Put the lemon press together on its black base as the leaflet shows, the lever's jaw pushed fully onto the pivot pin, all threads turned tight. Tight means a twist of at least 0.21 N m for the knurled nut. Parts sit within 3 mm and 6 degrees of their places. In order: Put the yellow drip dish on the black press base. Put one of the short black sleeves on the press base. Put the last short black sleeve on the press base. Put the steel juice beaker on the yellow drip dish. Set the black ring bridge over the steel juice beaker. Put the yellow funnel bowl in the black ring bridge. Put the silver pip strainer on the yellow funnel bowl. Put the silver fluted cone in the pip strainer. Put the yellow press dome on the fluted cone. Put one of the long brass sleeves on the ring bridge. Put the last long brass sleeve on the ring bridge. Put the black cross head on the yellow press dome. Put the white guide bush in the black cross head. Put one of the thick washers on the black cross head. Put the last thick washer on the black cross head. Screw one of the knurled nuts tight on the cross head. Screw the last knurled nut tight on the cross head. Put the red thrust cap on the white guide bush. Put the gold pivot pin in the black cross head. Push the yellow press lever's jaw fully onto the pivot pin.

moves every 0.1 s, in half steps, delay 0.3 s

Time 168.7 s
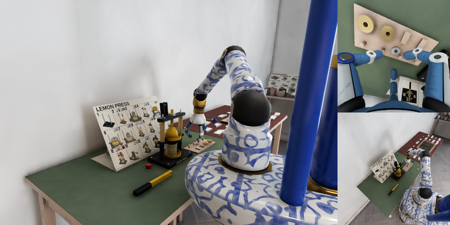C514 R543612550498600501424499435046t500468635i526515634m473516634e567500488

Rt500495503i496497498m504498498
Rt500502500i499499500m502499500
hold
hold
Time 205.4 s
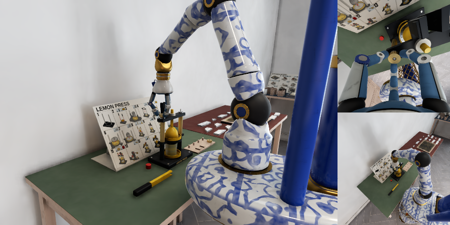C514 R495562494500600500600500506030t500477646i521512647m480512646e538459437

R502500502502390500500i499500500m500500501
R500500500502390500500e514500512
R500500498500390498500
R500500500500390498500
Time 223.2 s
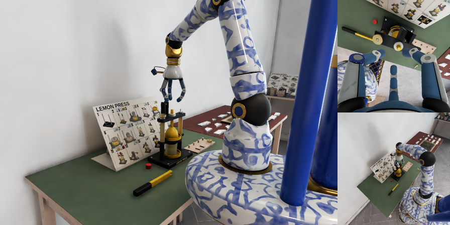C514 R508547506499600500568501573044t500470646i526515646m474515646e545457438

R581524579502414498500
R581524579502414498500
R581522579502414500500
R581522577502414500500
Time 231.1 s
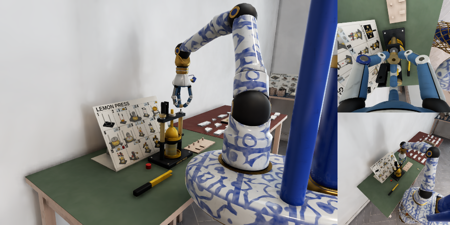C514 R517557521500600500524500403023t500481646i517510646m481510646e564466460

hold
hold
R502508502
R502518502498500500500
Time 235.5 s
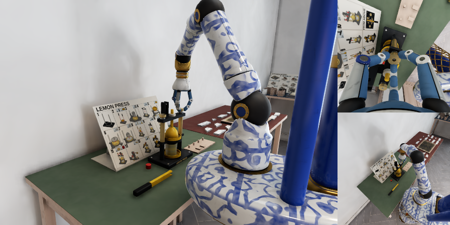C514 R517562522500600500562500422023t500482645i517510646m482511645e533465449

R498502498500482500500i501500500m499500500
R500500500500464500500t500499500i501501500m498501500e513498506
R500500500500440500500t500498500i501501500
R500500500500418500500m498501500
R500500500500400500500m500501500
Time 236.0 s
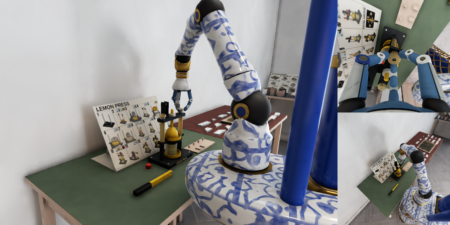C514 R517562521500600500567500425026t500480645i519511647m481511645e533465449

R500498502500392500500i500499499m501500500
R500498500502390500500t500499500i501500499m501500500
R500500500502388500500t500498501i501501500m499500501
R502500500500388500500
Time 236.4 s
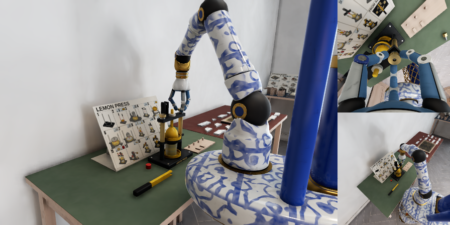C514 R517563521500600500597500474030t500478646i520512647m480512645e537465450

R502498500500388500500i501501501
R500498500500388500500t500499500
R500500500500388500500t500499500e523500510
R500500500500388500500t500499500m499501500
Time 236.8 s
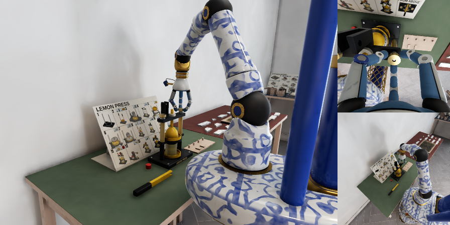C514 R517562521500600500584500555032t500476646i521512646m479512646e541464452

R500498500502388500500t500499500
R498498500502388500500
R500500500500388498500
R502500500500388498500
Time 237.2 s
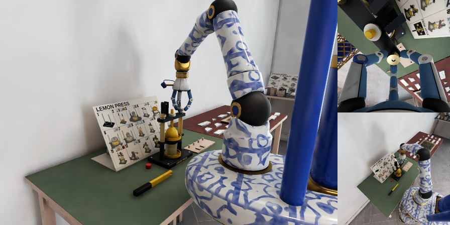C514 R517562521500600500514500599033t500475646i522513647m479512646e545464453

R500500500500388500500
R500498500500388500500e525504512
R500500500500388500500
R500500500500388500500
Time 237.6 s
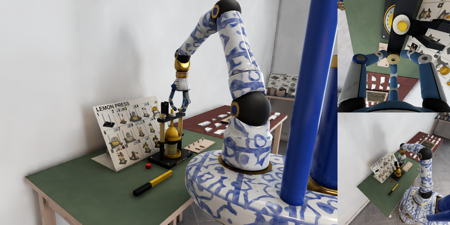C514 R517562521500600500435500576034t500475646i522513647m478513646e549464455

R500500500500388500500
R500498500500388498500
R500500500502388498500
R500500500500388500500
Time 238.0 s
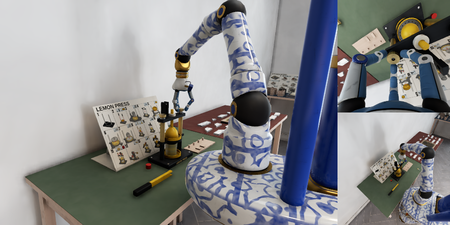C514 R517562521500600500400500502034t500475646i522513647m478513646e553465457

R500500498500388500500
R500500500500388500500e528508514
R500498500500390500500
R502498500500408500500
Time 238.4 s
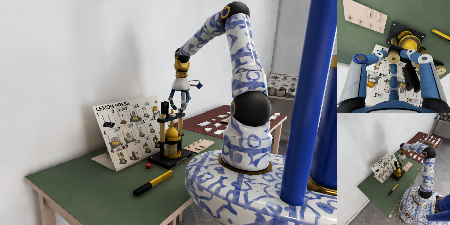C514 R517562521500600500433500426034t500475646i522513647m478513646e557466459

R500500500500430500500
R500500500500462500500
R500500500500488500500
hold
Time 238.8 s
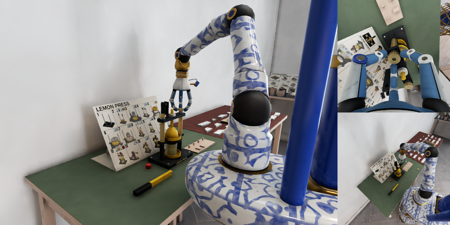C514 R517562521500600500505500400034t500475646i522513647m478513646e563467462

hold
Rt500502500i497498500m502499500
Rt500505500i495497500m504498500
R500500500500502500500i495497500m504498500
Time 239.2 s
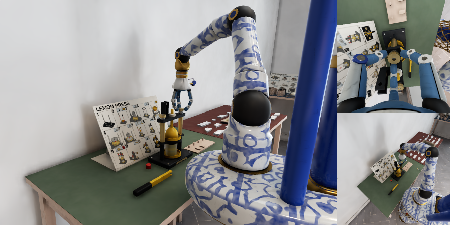C514 R517562521500600500522500402034t500475646i522513647m478513646e564468462

R500500500500504500500t500505500i499499499m504497500
R498500500500512500500t500505500i500500499m504497500
R498500500500524500500t500499500m502499500
R500500500500548500500t500504498i491495497m505497497
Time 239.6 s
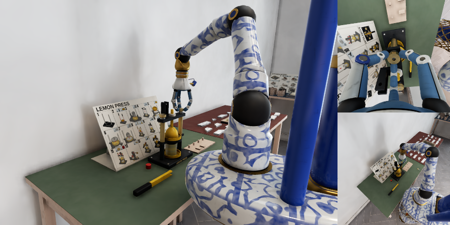C514 R517562521500600500521500402027t500479647i519511647m481511647e564468462

R500500500500572500500t500508496i485492494m509493495
R500500500500594500500t500510496i485492494m510492494
R500500500500608500500t500511495i485492493m511491493
R500498500500612500500t500512494i484491492m513490492
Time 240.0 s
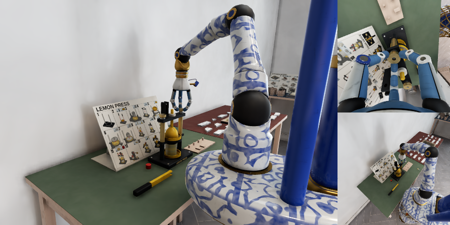C514 R517562521500600500494500400024t500480647i518511646m484511646e562467461

R500498500500614500500t500513494
R500498500500614502500
R500498500500614502500
R500498500500614500500
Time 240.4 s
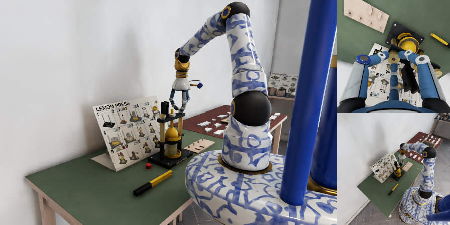C514 R517562521500600500424500435022t500480646i517510646m484510646e557466459

R498498500500614500500e485498494
R498498500500614500500
R500498500500614500500
R500498500500614500500
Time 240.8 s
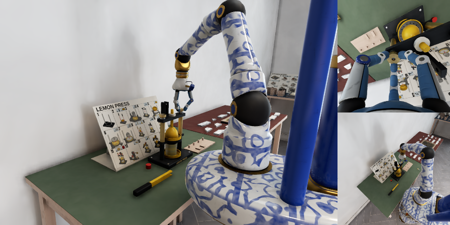C514 R517562521500600500401500515022t500480646i517510646m484510646e553464456

R498498500500614502500i486490492m513490492
R498498500500614502500
R498498500500614500500
R498498500500614500500
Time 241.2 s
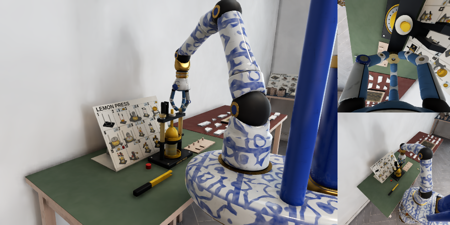C514 R517562522500600500447500585022t500480646i516510646m484510646e549464455

R498498500500614502500
R498498500500614502500
R498498500500614500500
R498498500500614500500e487500494
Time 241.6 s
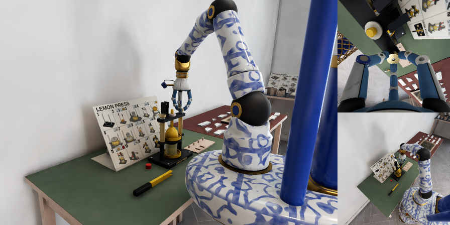C514 R517562522500600500530500595022t500480646i516510646m483510646e545464453

R496498499500614500500
R498498500500614500500t500513494i487489492m514489492
R496498499500612500500
R496498499500612502500
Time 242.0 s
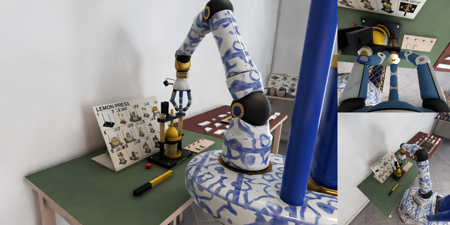C514 R517562521500600500592500539022t500480646i516510646m483510646e541464451

R498498502500610502500
R498498502498594500500
R498498502498572500500
R498498502500540500500
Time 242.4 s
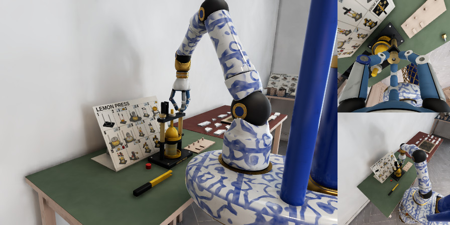C514 R517562521500600500590500457023t500481646i517511646m483510646e537464450

hold
hold
Rt500510495i489491494m510491494
R498498500500494500500t500503499i496497499m504497499
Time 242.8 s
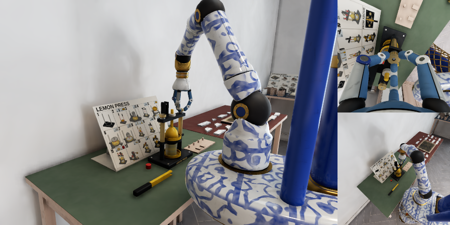C514 R517562521500600500563500422023t500481646i517511646m484510646e533465449

R498498500500482500500t500499500i501500500m499500500
R498500502500464500500t500499500i501500500m499500500
R498500500500438500500t500498499i501500499m498501499
R500500500500416500500t500497500i502499500
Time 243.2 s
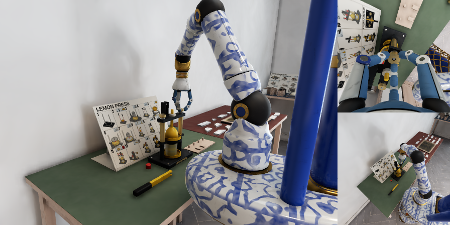C514 R517562521500600500565500424024t500480646i518511647m483511646e533465449

R500500500500402500500t500497500i502500499m498502500
R502500500502392500500
R502500500502388500500m499501500e527496508
R500500500500388500500
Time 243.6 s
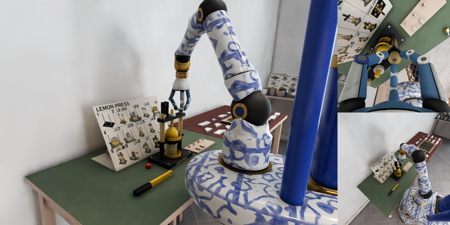C514 R517562521500600500594500465029t500478646i520513647m481512646e535465450

R500498500500388500500t500499500i501500500m499500500
R500498500500388500500
R502500500500388500500
R500500500500388500500
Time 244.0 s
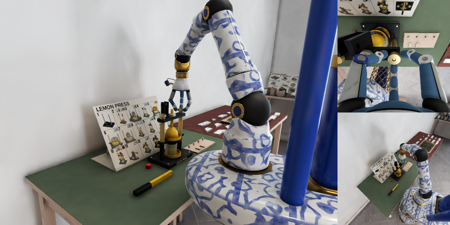C514 R517562521500600500588500547032t500476646i521513646m480513646e540464451

R500500500500388500500
R500500500502388500500
R500500500502388500500
R500498500500388498500e523502512
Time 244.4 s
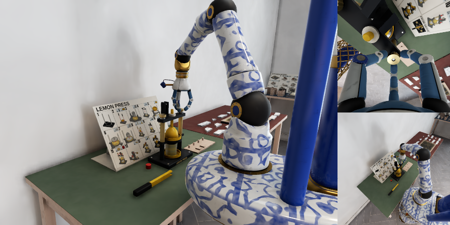C514 R517562521500600500523500597033t500475646i522513646m479513646e544464453

R500498500500388498500
R502500500500388500500t500499501m499500501
R500500500500388500500
R500500500500388500500
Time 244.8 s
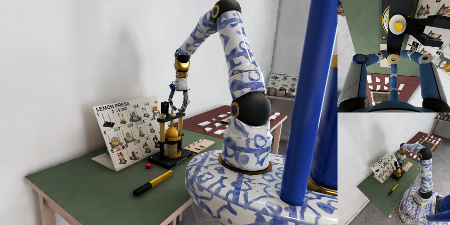C514 R517562521500600500442500582033t500475646i522513646m479513646e548464454

R500500500500388500500
R500500500500388500500
R500500500500388498500
R500500500500388498500
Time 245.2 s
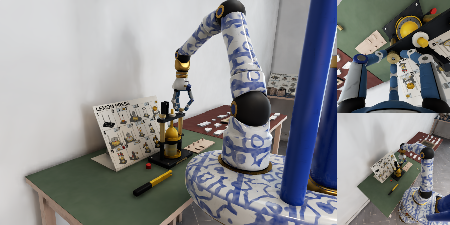C514 R517562521500600500401500511035t500474647i522513646m478513647e552464456

R500500500500388500500e526506512
R500500500500388500500
R500500500500388500500
R500500498500392500500
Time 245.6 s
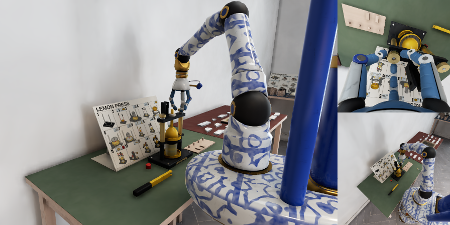C514 R517562521500600500426500433035t500474647i522513646m478513647e556465458

R500500498500408500500
R500500500500430500500
R500500500500462500500
R500500500
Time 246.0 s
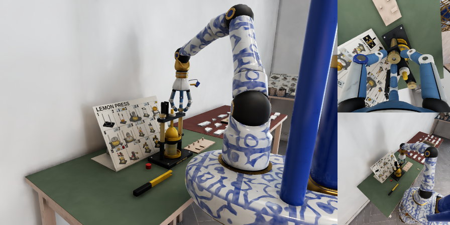C514 R517562521500600500498500400035t500474647i522513646m478513647e561467461

hold
hold
Rt500506500i497497501m505497500
hold
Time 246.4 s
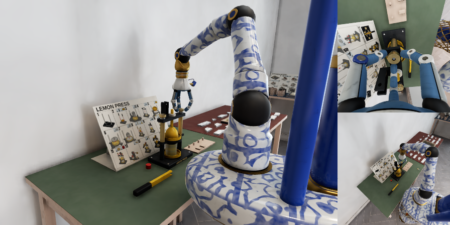C514 R517562521500600500522500403035t500474647i522513646m478513647e563468462

Rt500506500i496497500m505497500
R500500500500504500500t500501499i494497499m505497499
R500500500500512500500t500503499i497499499m502499499
R500500500500524500500t500508497i492496496m508495496
R500500500500548500500t500513495i486493493m514492493
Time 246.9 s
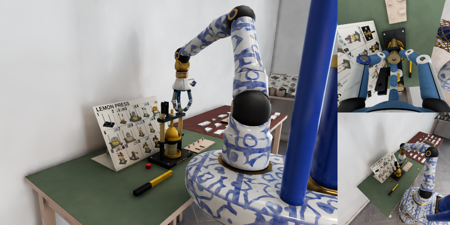C514 R517562521500600500522500402026t500479648i519511647m482510647e563468462

R500498500500572500500t500514493i482491490m517489490
R498498498500594500500
R498498498500608500500t500513494i482492491e483492489
R498498500500612500500
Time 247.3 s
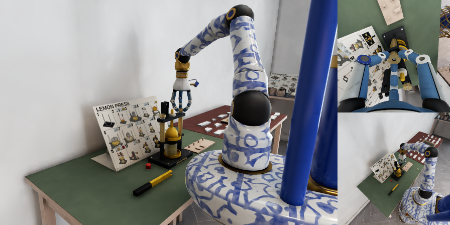C514 R517562522500600500494500400023t500481647i518509647m484511647e562467461

R498498500500614500500i482494492m515489491
R498498500500614500500
R498498500500614502500
R498498500500614502500
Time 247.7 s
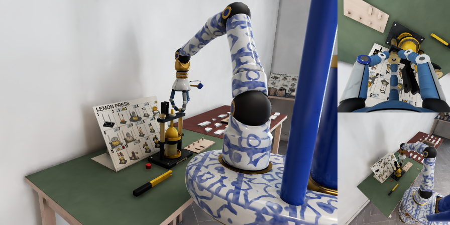C514 R517562522500600500424500435022t500481646i518509646m484510646e558466459

R498498500500614500500
R498498500500614500500
R498498500500616500500
R498498502500614500500
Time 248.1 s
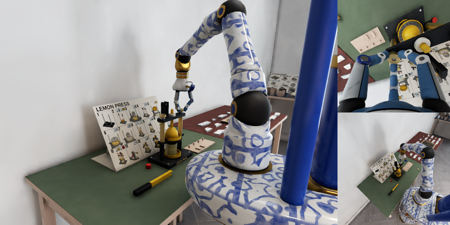C514 R517563521500600500401500515022t500481647i518509646m484510646e553465457

R498498502500614500500
R498498502500614502500e489500494
R498498502500614502500
R498498502500614500500
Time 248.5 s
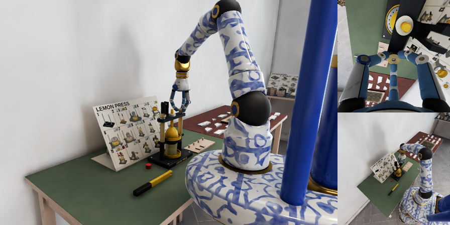C514 R517563521500600500447500585022t500481647i517509646m483509646e548464455

R498498500500614500500
R500498500500614500500
R500498500500614500500
R500498500500614500500
